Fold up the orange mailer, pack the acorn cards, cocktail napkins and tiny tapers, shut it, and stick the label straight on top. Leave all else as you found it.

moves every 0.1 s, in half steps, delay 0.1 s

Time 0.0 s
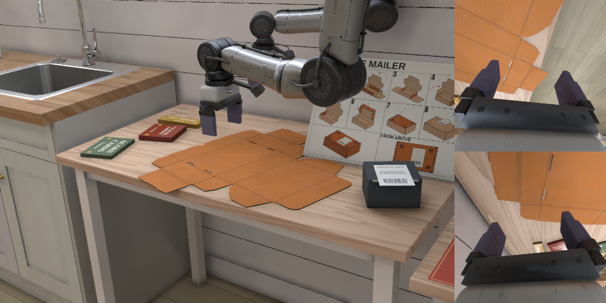C522 R520611660500600500442500418094e601557647 L490614574500600500442500418094e548571517

hold
R500494500 L500494500
R500480500e500482500 L500480500e500482500
R500464500e500464500 L500464500e500464500
R499454502e500454500 L499454502e500454500
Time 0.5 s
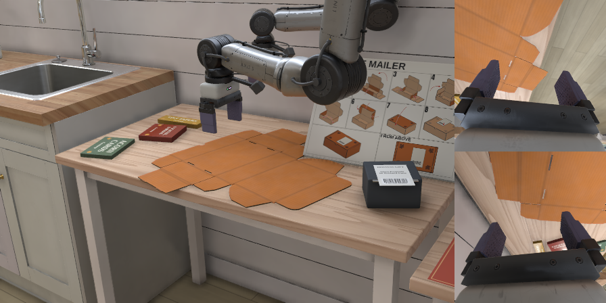C522 R520607660500600500442500418094e601553647 L490610574500600500442500418094e548567517

R500454500e500456500 L500454500e500456500
R500460500e500456500 L500458500e500456500
R500474500e498466499 L500474500e500464500
hold
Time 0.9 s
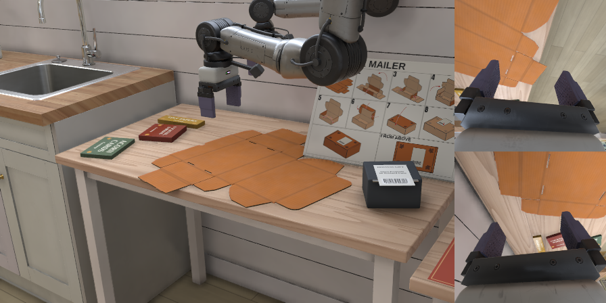C522 R520599660500600500442500418094e601547647 L490602574500600500442500418094e548560517

hold
hold
hold
hold
Re500504493
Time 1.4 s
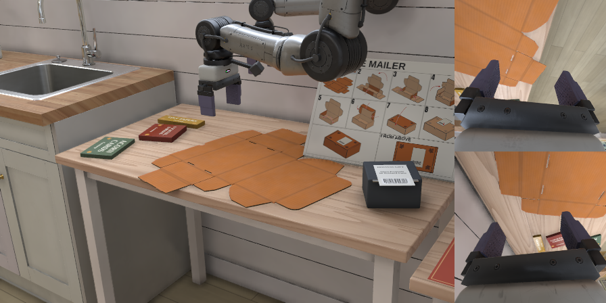C522 R520599660500600500442500418094e601545647 L490601574500600500442500418094e548558517

Re498512479
Re496516465
Re492516460
hold
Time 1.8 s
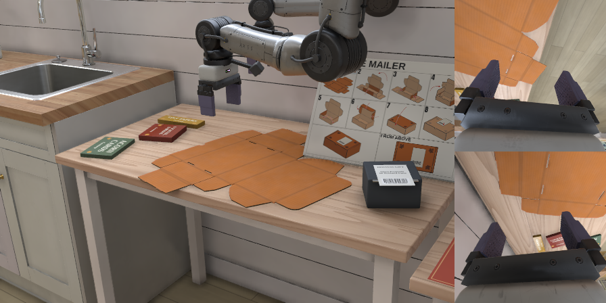C522 R520599660500600500442500418094e600547643 L490601574500600500442500418094e548558517

Re498506486
hold
hold
hold
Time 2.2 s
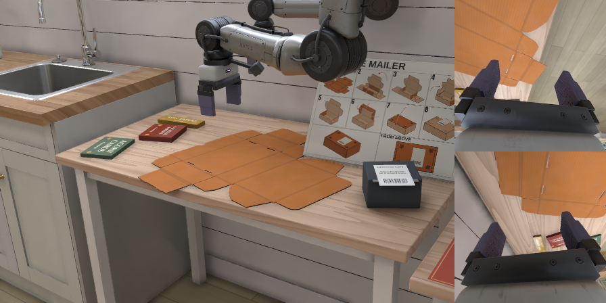C522 R520599660500600500442500418094e599548639 L490601574500600500442500418094e548558517

hold
R517504477500498500460 L521504488500512500460
R536510454500498500460 L539508477500524500460
R554520430498496499460 L559514464497532500460
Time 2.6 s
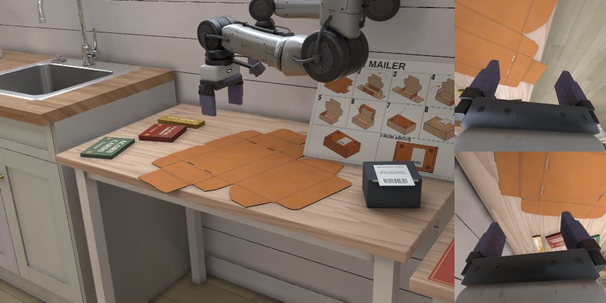C522 R523600655500600500443500418094e603550637 L493602572500600500436500423094e550559513

R558520424500496500500 L564516463497536500500
R559518422501496498460 L564516463497538500460
R562520419500494497460 L566516461498538499460
R560520418498494499460 L564514463498538499460
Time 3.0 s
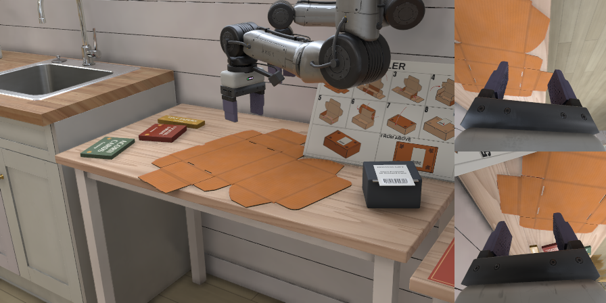C522 R536604639501600500446501416062e617555630 L507605564499600498418498443059e557559500

R559520419500496500460 L566514464500538500460
R561520420500496500460 L566514464500538500460
R561520420498494499460 L566516461497538500460
R561520420498494499465 L564516463497538500463
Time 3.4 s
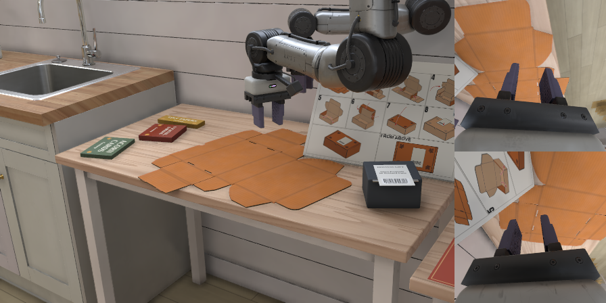C522 R547607624501600500448500414030e627557623 L519608558499600498407498465033e561558490

R561520420 L564514463497538500500
R560520418500496500500 L564514463498538499500
R560520418500494500500 L564514463498538499500
R561520420500494497500 L564516463500538500500
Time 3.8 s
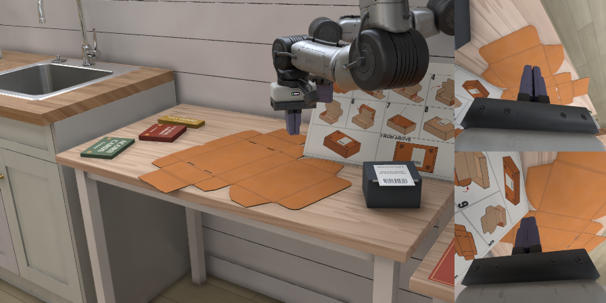C522 R560611607501600500451500413000e639557615 L533611550498600497400498492000e564554478

R561520420498496499500 L564516463499538502500
R560520418498496499500 L566516461497538500500
R560520418500494500500e546488467 L564514463497538500500
R559518419500494500500e542488469 L564514463498538499500
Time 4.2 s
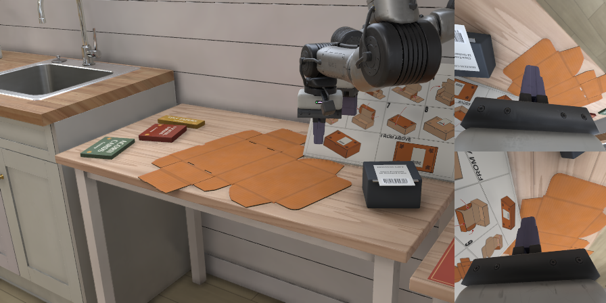C522 R574616588502600500455501411000e652555605 L548615541496600496403497523000e566549465

R561520420500496500500e542486466 L563514464500538500500
R562520419498496499500 L555512469500532500500
R562520419498496499500 L543510475498526499500
R561518420501494498500 L524506488
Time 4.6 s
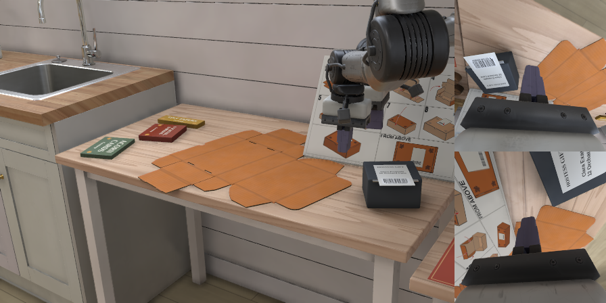C522 R585620573502600499458500409000e658553599 L559617535495600497410497543000e566546459

R557518422500494500500 L508502496500506500500
R548516434
R537512453500498500500
R522506474
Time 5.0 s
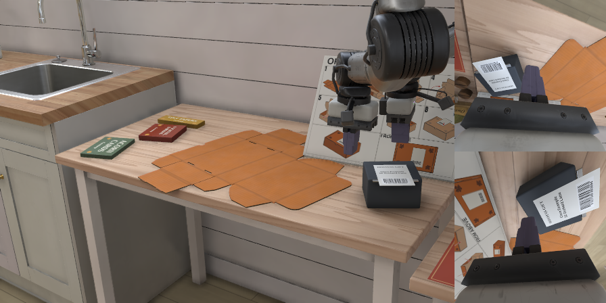C522 R596623558502600500461501408000e665550591 L561617534495600497412497548000e566545458

hold
hold
hold
hold
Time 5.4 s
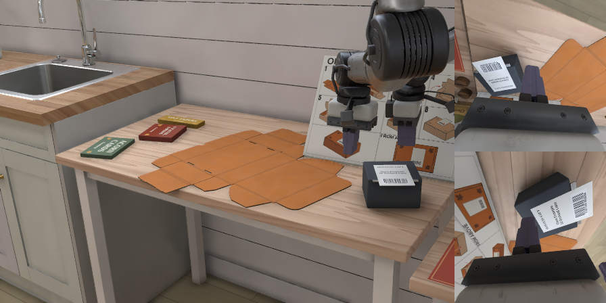C522 R598624556502600500461501408000e666549589 L560617534495600497412497548000e565545458

hold
B500500499
B501500496
B502500492
B503500487
B504500482
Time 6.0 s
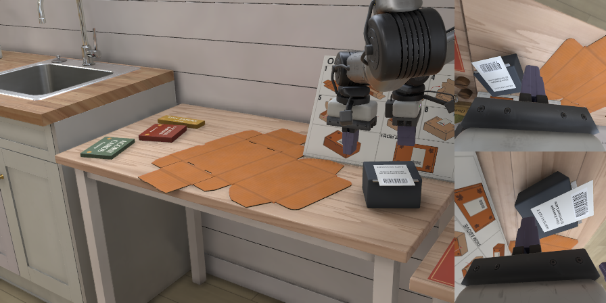C522 R598624557502600500460501408000e666549589 L560617534495600497413497549000e564545459

B505500477
B506500473
B507500468
B509501464
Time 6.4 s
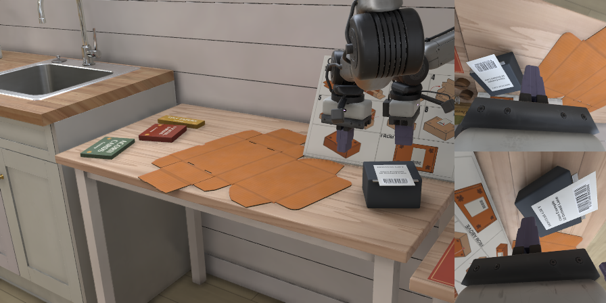C522 R596624558502600500453501412000e667549585 L557617539495600497417497555000e554545464

B511502460
B513502456
B515502451
B518503447
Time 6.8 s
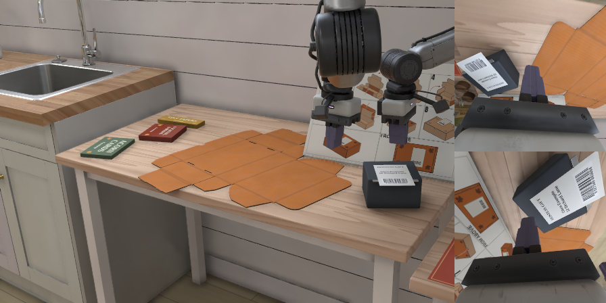C522 R593624561502600499443501418000e666549578 L552617546495600498424497565000e539545473

L500500500 B520504444
B522506441
B525508437
B528510433
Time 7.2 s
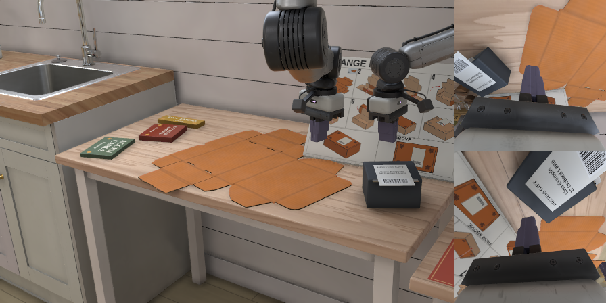C522 R588624566502600499430501428000e662549571 L544617558494600499436497576000e518545488

B530513430
B532516428
R498500498 B534518425
B536522422
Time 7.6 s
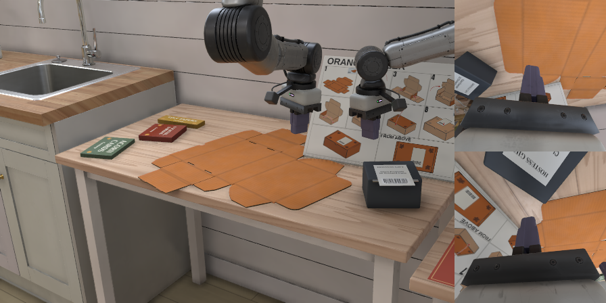C522 R579624572502600499419501442000e654549565 L535617572494600500450497587000e499545506

B537526420
B538530418
B538534416
B538538414
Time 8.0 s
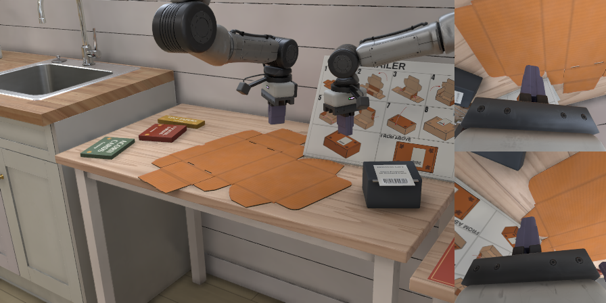C522 R563624584501600498406501465000e630549556 L521618595494600501474497597000e466545544

B538542413
B536546411
B533550411
B531553410
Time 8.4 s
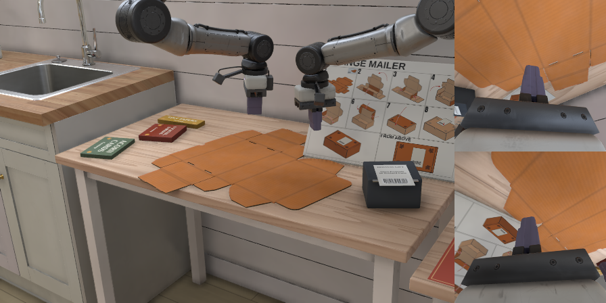C522 R545624596501600498400501490000e602549552 L507617618495600503500497600000e440545583

B528555410
B524557409
B521559409
B517560409
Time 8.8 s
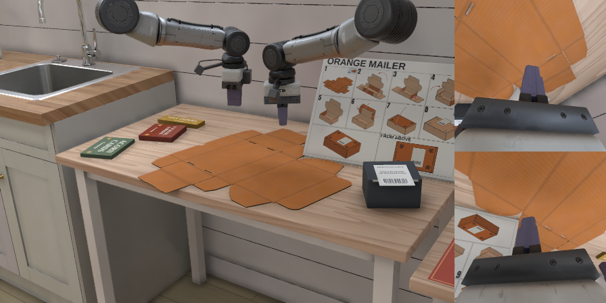C522 R524624610500600498401501517000e568549552 L494618641496600504526497596000e419545624

B512560410
B508560411
B504558412
B500556413
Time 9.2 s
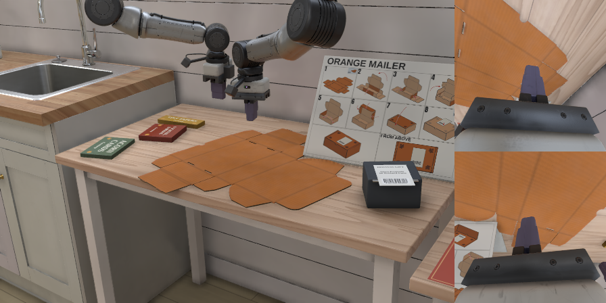C522 R506624621500600498408501539000e540549553 L484618658497600505547497588000e408545653

B497554414
B494551416
B491547418
B488544420
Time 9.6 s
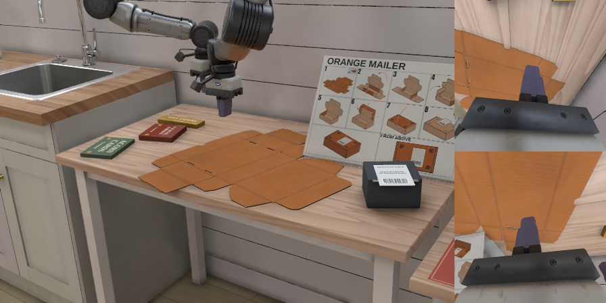C522 R486624634499600498422501563000e495549560 L474617676498600506570497571000e400545696

B487540423
B486537425
B485533427
B485529430
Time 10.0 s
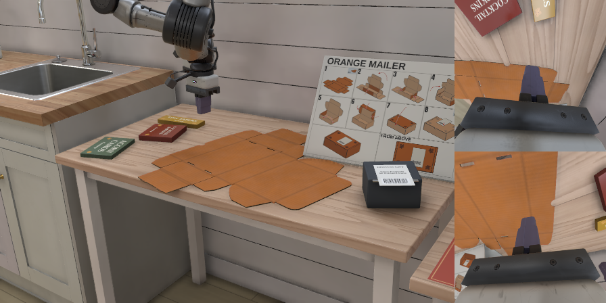C522 R473624642499600498436501577000e471549566 L470617685499600506583497556000e400545716

B485525434
B485522437
B486519441
B487516444
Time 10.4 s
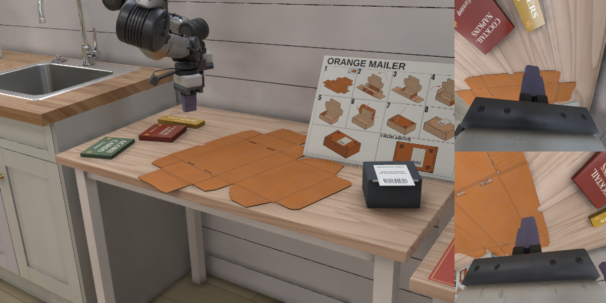C522 R462624648498600498452501588000e445549574 L467617691501600506592497539000e405545734

B488514448
B490512451
B491509456
B491507460
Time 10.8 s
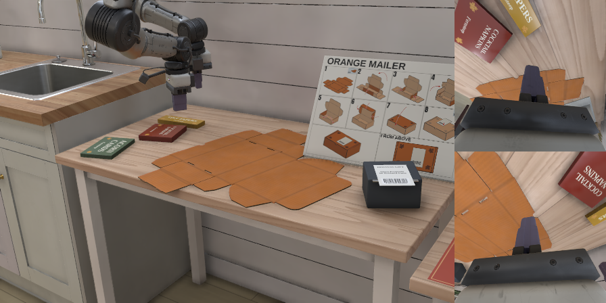C522 R455624651498600499467501594000e427549581 L467617693501600506597497524000e412545746

B492506464
B494506468
B495504473
B496503478
